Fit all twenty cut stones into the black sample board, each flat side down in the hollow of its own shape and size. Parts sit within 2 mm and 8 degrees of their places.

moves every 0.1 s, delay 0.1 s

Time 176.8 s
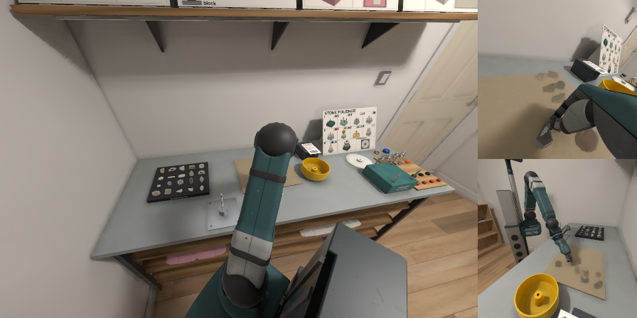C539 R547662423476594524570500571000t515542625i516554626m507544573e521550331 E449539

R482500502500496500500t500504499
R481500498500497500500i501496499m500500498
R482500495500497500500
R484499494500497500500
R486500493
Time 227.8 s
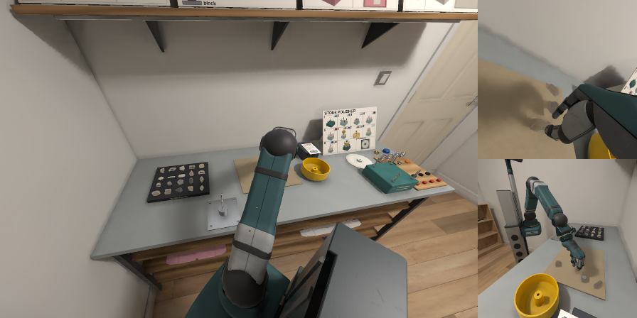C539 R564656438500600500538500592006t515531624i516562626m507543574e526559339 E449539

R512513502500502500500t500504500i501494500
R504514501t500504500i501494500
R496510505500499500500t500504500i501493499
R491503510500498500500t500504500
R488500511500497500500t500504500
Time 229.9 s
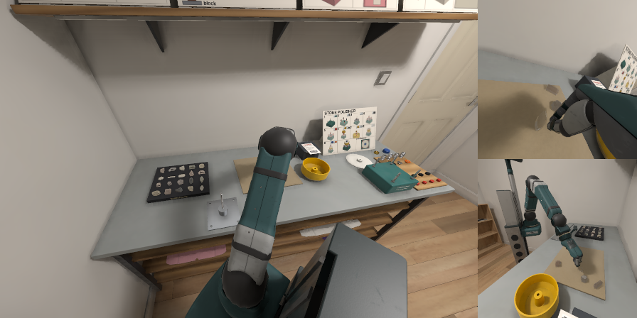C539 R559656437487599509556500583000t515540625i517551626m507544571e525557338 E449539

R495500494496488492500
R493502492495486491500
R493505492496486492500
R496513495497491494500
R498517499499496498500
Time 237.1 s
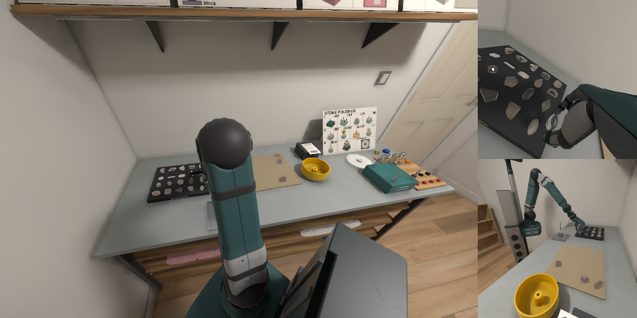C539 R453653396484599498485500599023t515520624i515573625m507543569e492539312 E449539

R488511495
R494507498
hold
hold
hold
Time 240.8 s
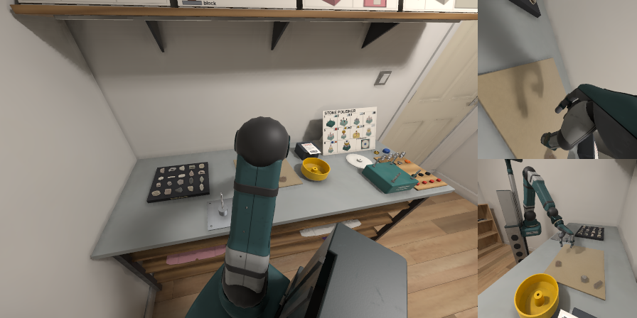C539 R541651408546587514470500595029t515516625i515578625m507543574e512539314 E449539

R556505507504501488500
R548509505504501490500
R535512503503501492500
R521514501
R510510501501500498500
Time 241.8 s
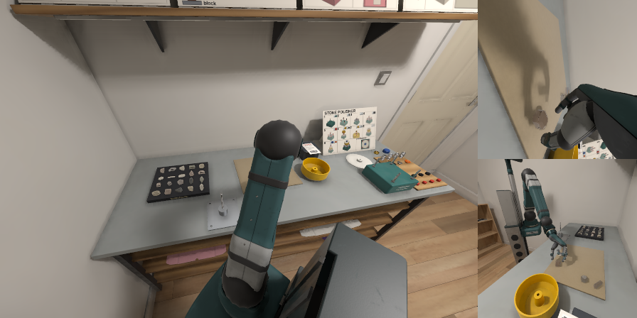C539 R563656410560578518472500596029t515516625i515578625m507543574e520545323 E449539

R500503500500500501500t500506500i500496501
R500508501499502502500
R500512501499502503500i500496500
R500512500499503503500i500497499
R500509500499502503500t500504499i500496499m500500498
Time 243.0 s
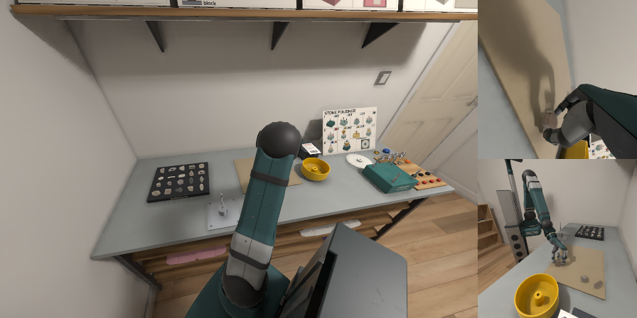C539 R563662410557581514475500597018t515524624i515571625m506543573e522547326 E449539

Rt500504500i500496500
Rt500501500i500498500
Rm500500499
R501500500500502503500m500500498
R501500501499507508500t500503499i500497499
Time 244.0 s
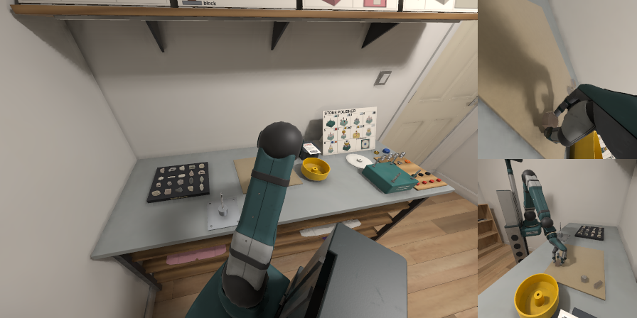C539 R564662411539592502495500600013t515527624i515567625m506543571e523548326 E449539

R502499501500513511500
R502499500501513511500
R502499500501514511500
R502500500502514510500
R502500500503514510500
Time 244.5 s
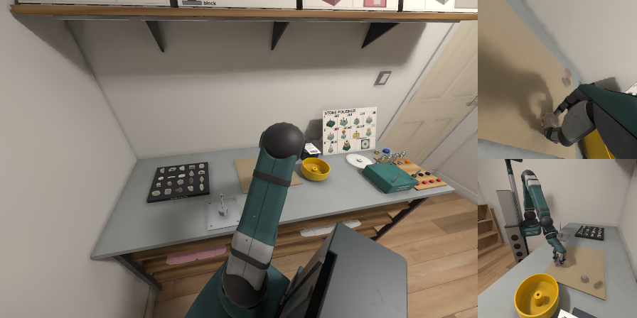C539 R564662410520598496518500598013t515527624i515567625m506543571e524548326 E449539

R502499500503514510500
R503500500503514509500
R503500499504514509500
R502500499504514509500
R501500499504514509500
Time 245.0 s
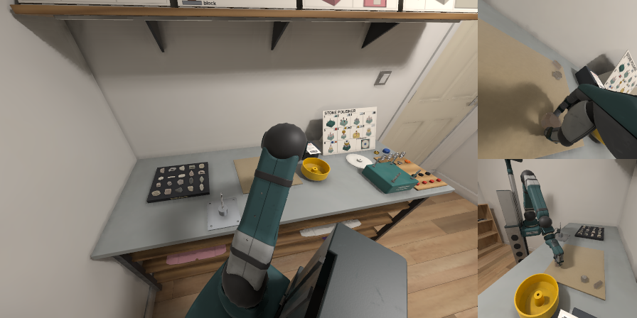C539 R564662410500600500546500589013t515527624i515567625m506543571e525548326 E449539

R501500499505514508500
R502500498506514508500
R502500498507514508500
R501500498507514508500
R501500498507513507500
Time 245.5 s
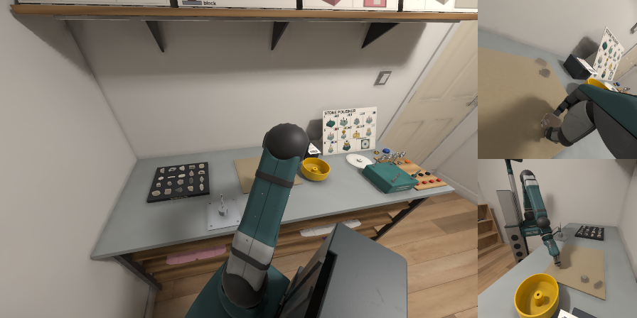C539 R564662410486598513567500574013t515527624i515567625m506543571e526548325 E449539

R501501498508513507500
R501501498508513507500
R501500498506509505500
R501500499503504502500
hold
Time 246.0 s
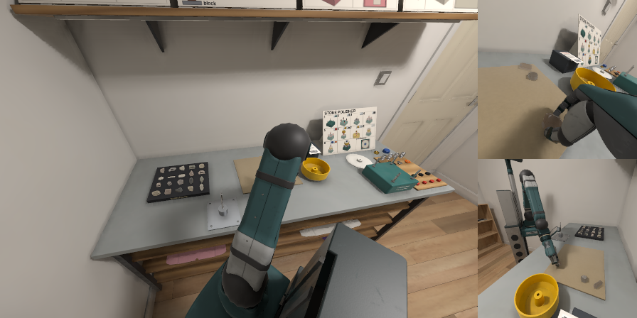C539 R564662410479593529581500558013t515527624i515567625m506543571e526548324 E449539

hold
R499500500500500500500
hold
R500500500
R500495500t501506499i501494499m500500499
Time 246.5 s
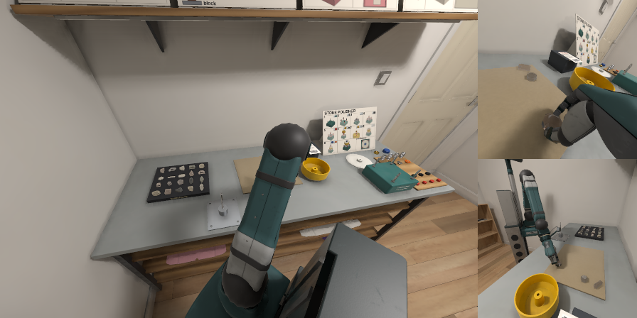C539 R564662410479593530581500558013t515527624i515567625m506543571e526548324 E449539

R499485500t501508499i501492499m500500497
R488477500500498500500
R471476501500495500500i501492498m500500497
R456481503500491500500m500500497
R444489504500489500500m500500497
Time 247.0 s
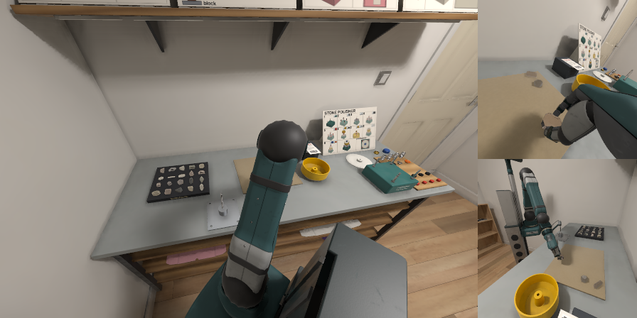C539 R553652411477593528577500564012t515527625i515566625m506543567e519542318 E449539

R438495504500487500500
R435498504499487500500m500501498
R435500504499486500500
R435500505500486500500
R434500505500486501500m500501498
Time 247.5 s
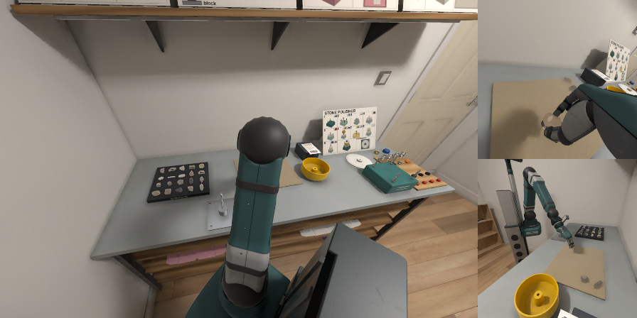C539 R524651412472594522561500579013t515527625i515566625m506544564e511540316 E449539

R433500504500486501500
R433500504500486501500
R433500504500486501500
R433500504500486501500
R432500504500486501500
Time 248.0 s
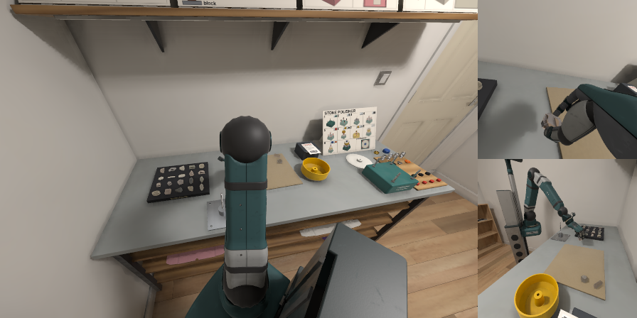C539 R490651414468594514539500592013t515527625i515566625m506545562e502540317 E449539

R433500504500487500500
R433500503500487500500
R433500503500487501500
R433500503500488501500
R433500503500488501500
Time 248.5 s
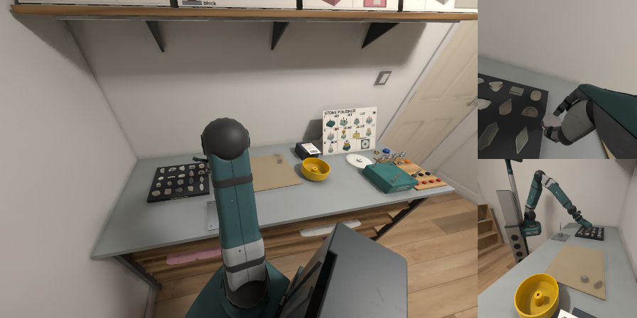C539 R456651416466594505515500599013t515527625i515566625m506545562e493543321 E449539

R434500503500488500500
R436502502500489500500
R441504502500491501500
R453508502501493501500
R469513501501495501500
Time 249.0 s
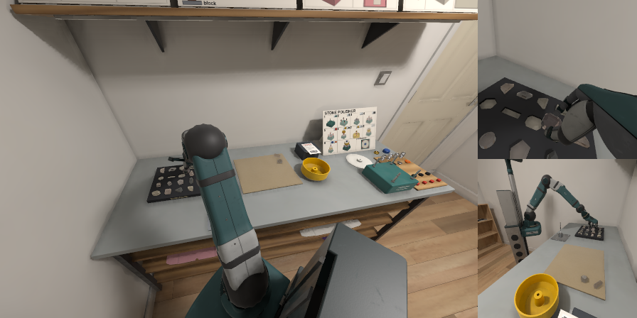C539 R422652418466594498494500600013t515527625i515566625m506545562e478551329 E449539

R483513500
R493509500
R498504500
hold
hold
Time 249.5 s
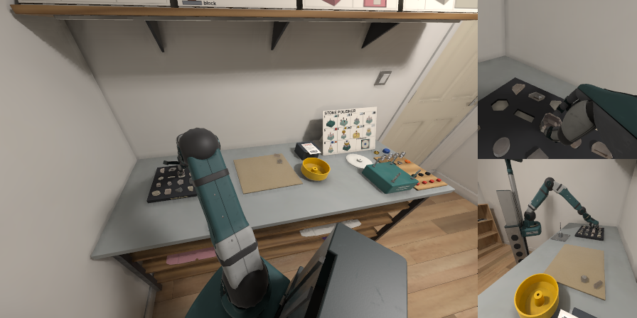C539 R418657418465594498492500600013t515527625i515566625m506545562e476554331 E449539

hold
R500502500
R500504500500499499500
R500505500
R500504500500500500500
R500504500
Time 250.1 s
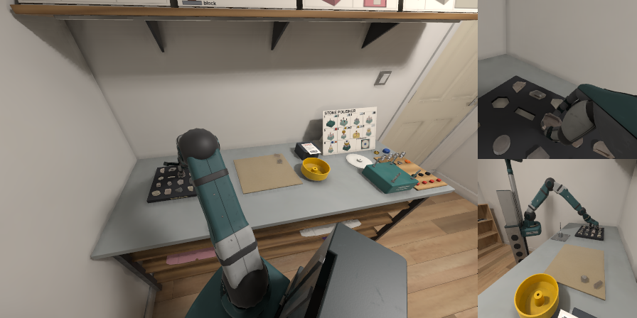C539 R418659418466594497492500600013t515527625i515566625m506545562e475555332 E449539

R500503500
hold
R500500500
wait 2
R500501500t500504499i500497499
Rt501500500i500499500
Rt500498500i500502500
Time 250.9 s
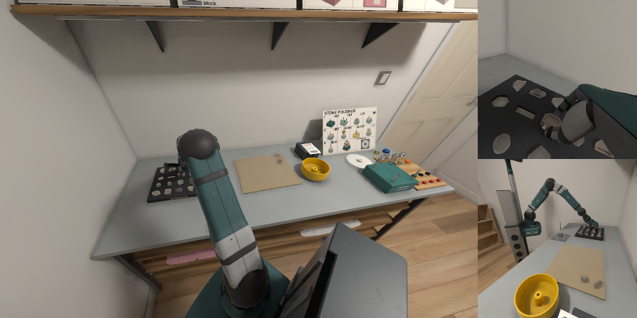C539 R418659418465594497492500600013t515527625i515566625m506545562e475555332 E449539

Rt500495500i500504500
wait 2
Ri501500500
Rt499497500i500499500
hold
R500500500
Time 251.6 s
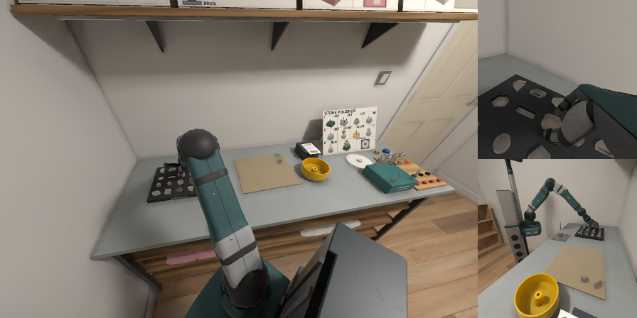C539 R418660418465594497492500600019t516523624i515570625m506545562e475555332 E449539

R501494500
R503485500t499498501
R515479503500502499500t500499500i500501500m500499504
R533481508500504498500t500501500m500499506
R548487511500506497500
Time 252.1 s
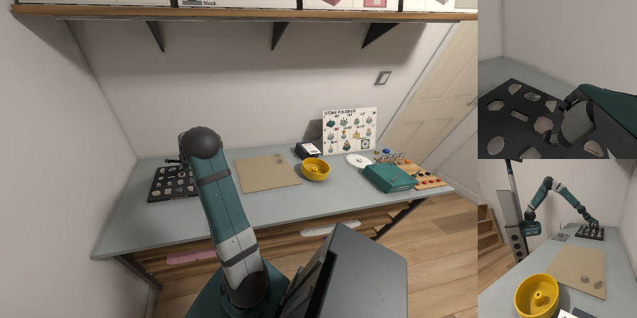C539 R425652420467594498495500600021t515521625i515570625m506544566e479551329 E449539

R558494513500507497500m500500506
R562497514500508496500m500500506
R564499514500508496500m500500502
R565500515500508496500m500500502
R565500515499508496500m500500502
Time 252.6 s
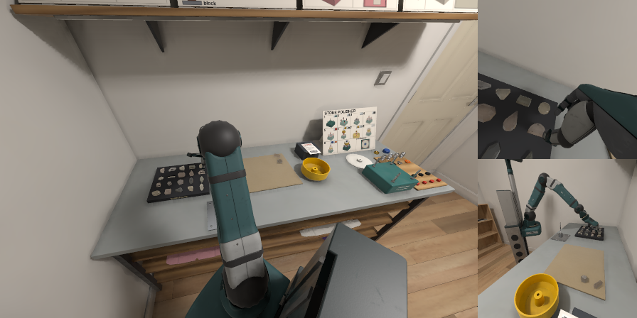C539 R454650426472596502508500600020t515522624i515571625m506544572e488548328 E449539

R565500515499508496500
R566500515500508496500
R565500515500508496500
R566500514499508496500
R566500514499508496500
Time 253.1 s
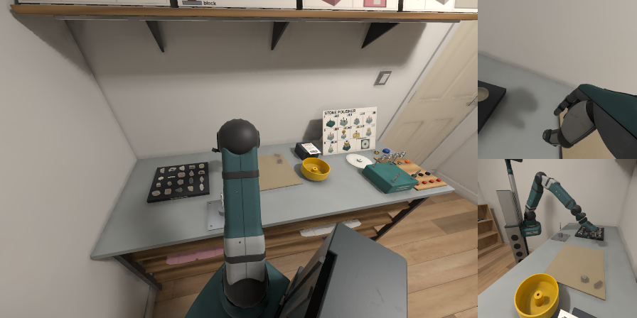C539 R492651434479598505524500597020t515522624i515571625m506544574e501548331 E449539

R565500514499507496500
R565500514499507496500
R566500514499507497500
R565500514499507497500
R565500515500506496500
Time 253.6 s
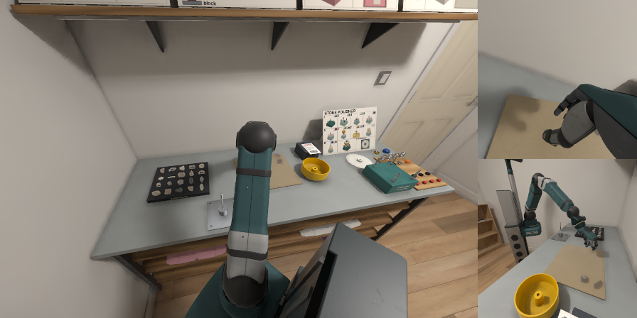C539 R522650441485599505536501593020t515522624i515571625m506544574e510552335 E449539

R565500514499505496500
R565501513499505496500
R562502513499505497500
R557505512499504497500
R546509509500503497500
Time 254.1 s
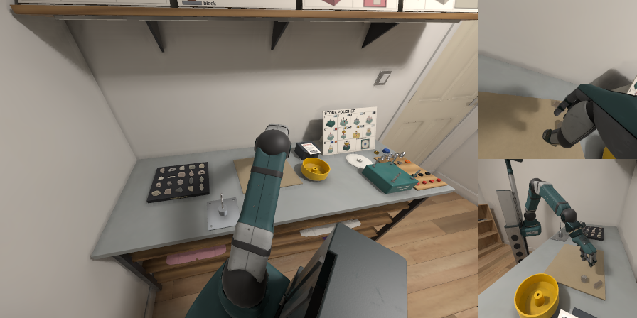C539 R559652449492600503545501589020t515522624i515571625m506544574e526564344 E449539

R531514506500502498500
R516512503
R506506501
hold
R501500499
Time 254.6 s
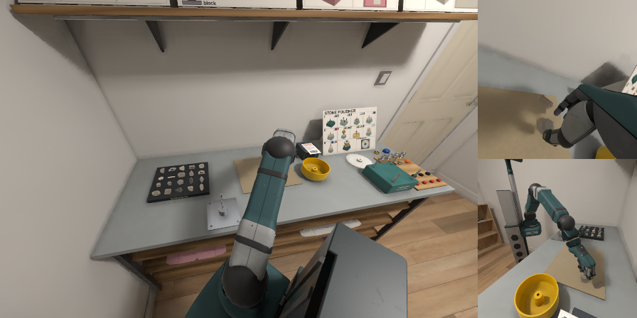C539 R568656451494600503547500588020t515522624i515571625m506544574e530569347 E449539

hold
R500503500
R500508500
R500512499
R500512499
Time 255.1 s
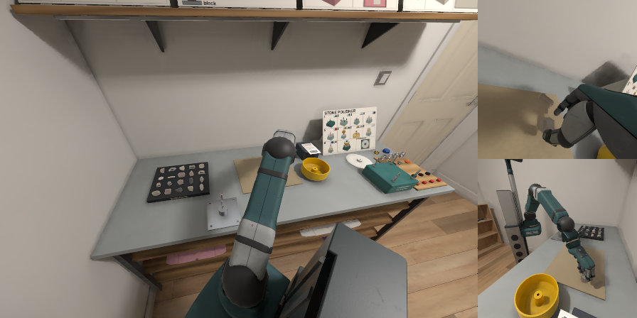C539 R568659451494600503547500588020t515522624i515571625m506544574e530570347 E449539

R500509500
hold
hold
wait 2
R500500500t500505500i500496500
R500501500
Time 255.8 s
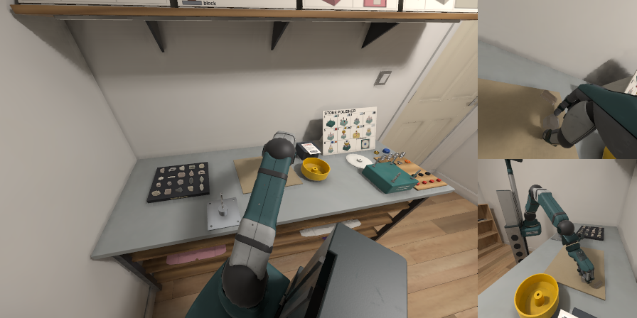C539 R568662451494600503547500588019t515523624i515570625m506544574e530571348 E449539

Rt500505500i500496500
R500499500t500505500i500496500
R499488499t500500499i499500500
R495478499500499500500t500504499i500496499
R478475495500497500500t500507498i501492498m500500497
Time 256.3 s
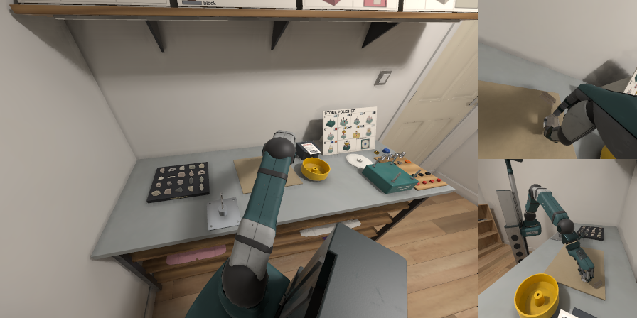C539 R567657450494600503546500589014t515527624i515568625m506544574e529569347 E449539

R459479491500494500500
R445486488500491499500m500500497
R439493487499490499500t501508498m500500497
R436498487499489500500m500500497
R434500487499489500500m500500497
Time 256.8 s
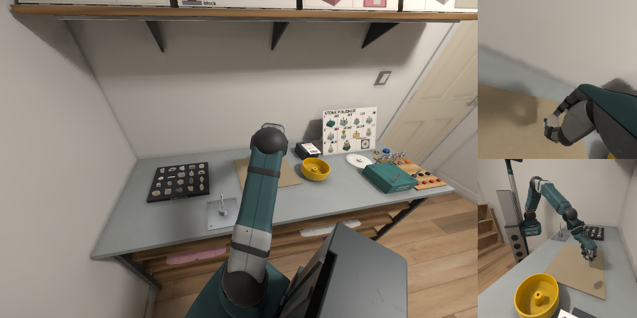C539 R539651444495600502532500595012t515528624i515566625m507544569e517556339 E449539

R433500486499488500500
R434500487499488500500m500500497
R433500487499488500500
R433500487500487500500
R432500486500487500500t500507499m500500497
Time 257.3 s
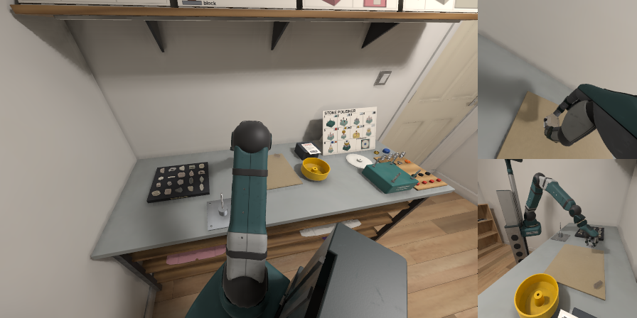C539 R504651437496600501509500600012t515528624i515566625m507544566e505550334 E449539

R433500486500487500500
R433500486500487500500
R433500486499487500500i501493498m500501499
R432500486499486500500
R432500486500486500500
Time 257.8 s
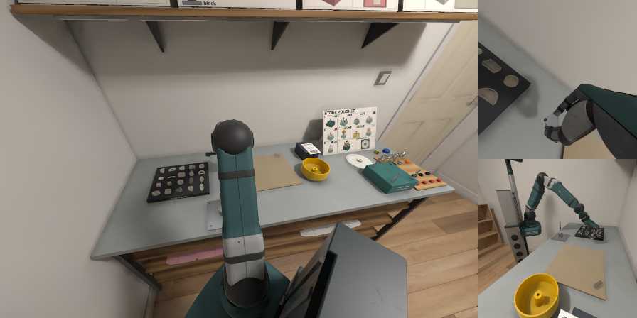C539 R473651431497600499487500599012t515528624i515566625m507544563e496548331 E449539

R433500486500487500500
R432500486500487500500
R432500485500487500500
R433500485500487500500
R433500485500487500500
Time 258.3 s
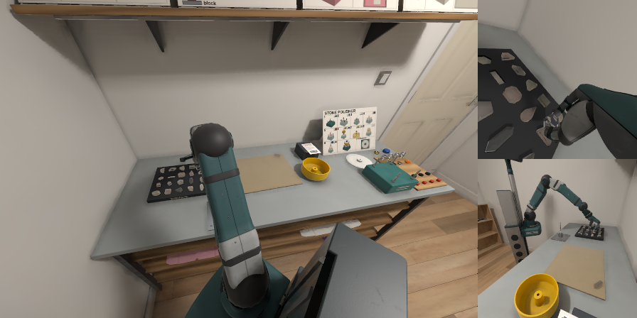C539 R438651424498600499463500593013t515528624i515566625m507545563e484550330 E449539

R433500485501488500500
R433500485501488500500
R434500485500489500500
R438502486500490500500
R445505487501491500500
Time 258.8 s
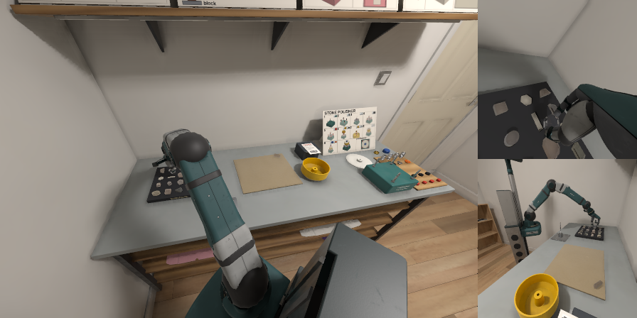C539 R400651416500600499442501581013t515528624i515566625m507545563e467559332 E449539

R460509490501493500500
R475513494
R489511497500499501500
R496506498
hold
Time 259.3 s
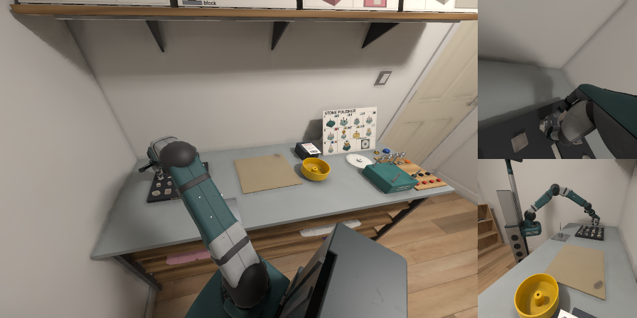C539 R388656413500600499436500577013t515528624i515566625m507545563e460564333 E449539

R500501500
hold
hold
R500502500
R500504500
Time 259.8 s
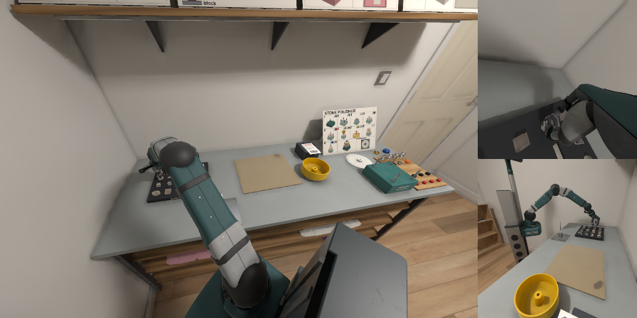C539 R388657413500600500436500577013t515528624i515566625m507545563e460564333 E449539

R500505501
R500504501
R500504500
R500504499
hold
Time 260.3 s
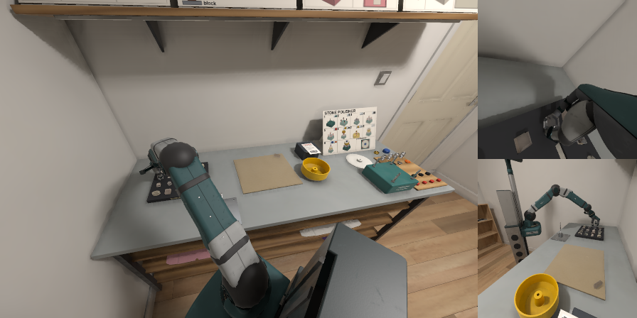C539 R388659413500600499436500577013t515528624i515566625m507545563e460566334 E449539

hold
Rt502507498
hold
Rt501506499i500495499
Rt500502500i500498500
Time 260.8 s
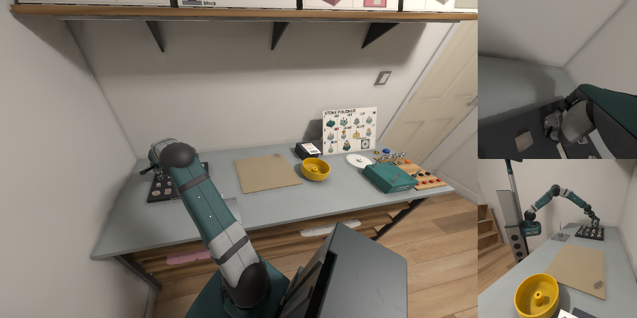C539 R388659413500600499436500577013t516528624i515566625m507545563e460566334 E449539

R500500500t499499500i500501500
Rt499497500i500503500
R501498501
R502490501t500498500
R506482502500501500500t500498500m500499504
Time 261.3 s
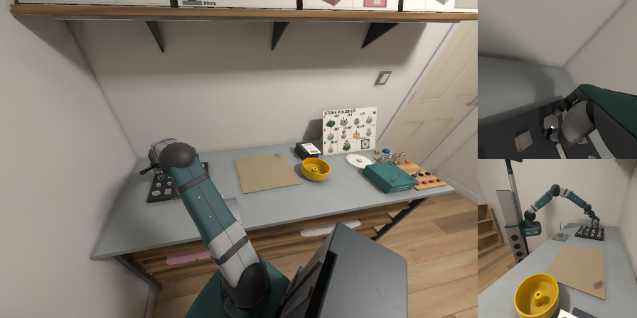C539 R388658413500600500436500577017t515525624i515569625m507545563e460565333 E449539

R521480506500503500500m500499506
R538484511500506500500i500501500
R550490515500509500500m500500506
R557495518499510500500m499500505
R559498518499511500500m499500505
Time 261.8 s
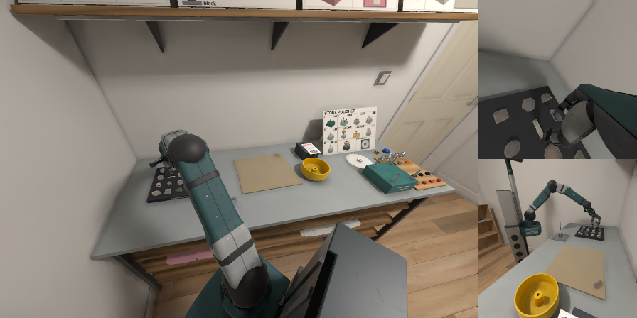C539 R409651419499600499447500585019t515523624i515571625m507544571e471557332 E449539

R560500519500511500500m500500502
R560500519500511500500m500500502
R561500519500511500500
R561500519500511500500
R561500519500512500500
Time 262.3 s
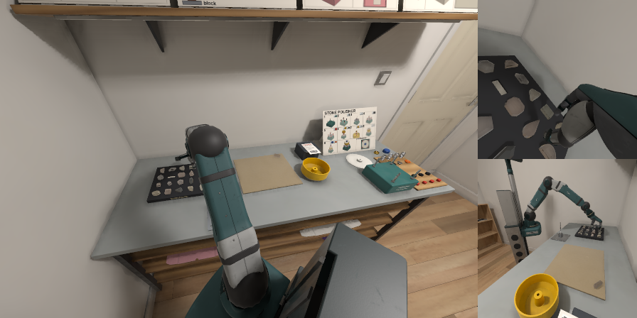C539 R441650429498600500466500594019t515523624i515571625m506543574e483552333 E449539

R562500519499512500500
R562500519500511500500
R561500519500511500500
R562500519500511500500
R562500518500511500500
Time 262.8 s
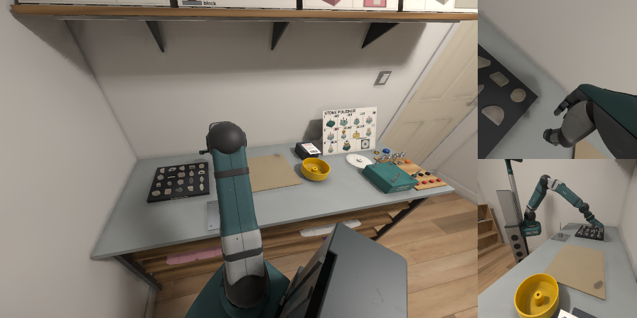C539 R470650437497600500485500599019t515523624i515571625m506543574e492552335 E449539

R561500518500511500500
R561500518500511500500
R562500518500511500500
R562500518500511500500
R562500518500511500500
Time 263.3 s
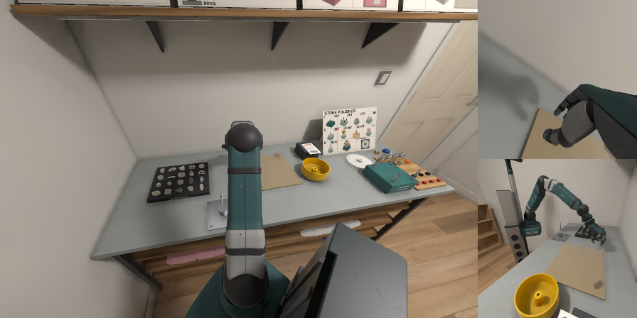C539 R505650448497600500508501600019t515523624i515571625m506543574e505556341 E449539

R561500518501510500500
R561500517501510500500
R561500517500510500500
R561500517500509500500
R561501517501509500500
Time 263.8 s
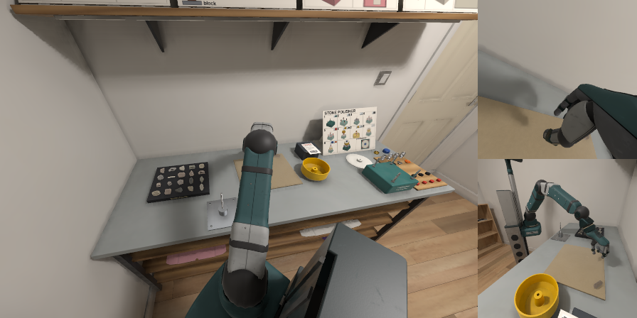C539 R534651456496600500525501597019t515523624i515571625m506543574e515563346 E449539

R560501517501509500500
R555504516501508500500
R549507514501507500500
R535511509
R520514505501502499500
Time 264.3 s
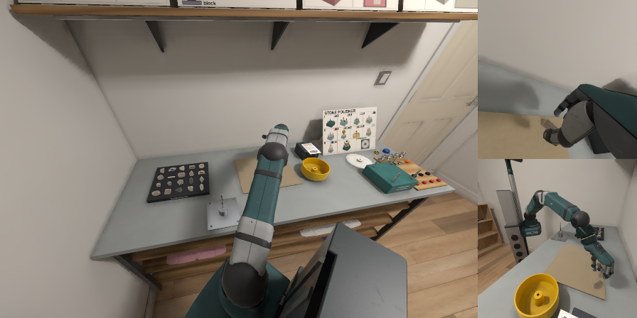C539 R564654465496600501539501592019t515523624i515571625m506543574e529582355 E449539

R509509502501501500500
hold
R501500499500500500500
hold
R500501500t500505500i500496500
R500506500
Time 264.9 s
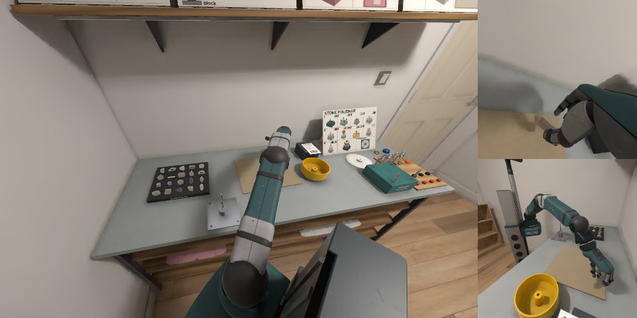C539 R566656465496600502540500591019t515523624i515571625m506543574e530584356 E449539

R500511500t500505500i500495500
R500513500500501501500t500504500i500495500
R500511500i500497499
R500507500t501507498i501494498m500500497
Rt500501500i500498500m500501500
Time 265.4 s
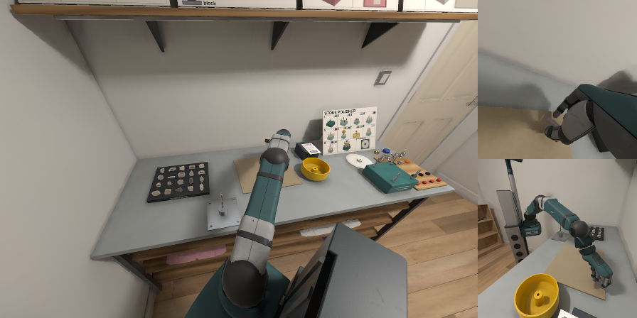C539 R566661465495600502541501591009t515530624i515564625m506543574e531587356 E449539

Rt501504499i501496500m500500498
Rt500504499i500495499m500500497
Rt500500501i500501500m500500501
Rt500501501i500499501
Rt500499501i500502501m500500502
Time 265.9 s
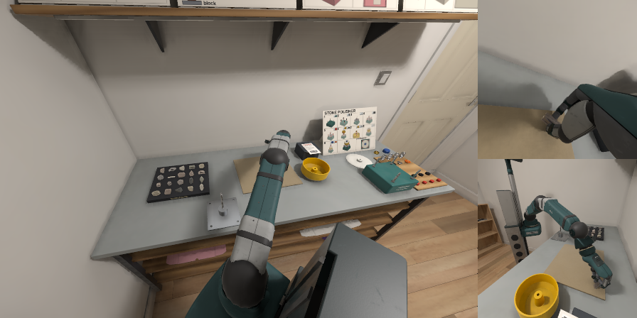C539 R566662465495600502541501591004t515533624i516562625m506543573e531587357 E449539

Rt500501499i500499500m500500499
Rt500502499i500498499
Rt500505500i500496500m500500501
R500500499501501500500t500503501i500497501
R500500499502505503500t499500500i500501500m500500501
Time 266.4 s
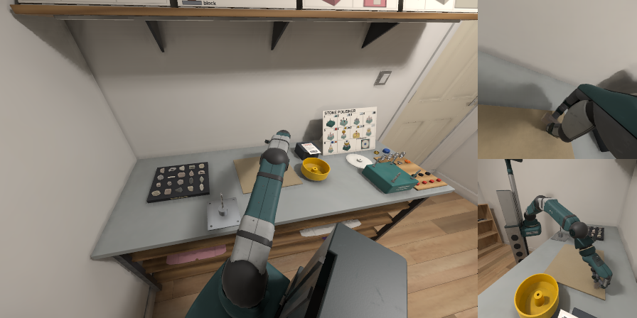C539 R566662465495600502542500591002t515535625i516560626m506543573e531586356 E449539

R501501499503510507500t500499499i500500499m500500499
R502501499505513508500m500500498
R502500499506513508500t500505499i500495499m500500498
R501500498506513509500i500496500m500500498
R501501498506513509500t500505500
